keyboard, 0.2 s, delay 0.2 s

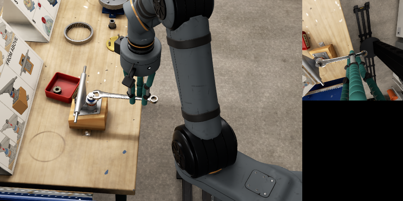R 12 955 787, 0 100 0, 91 0 42, 22. Camera 1076, 4 77 63, 100 -5 0

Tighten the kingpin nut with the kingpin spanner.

> a6 s5 e3 x21
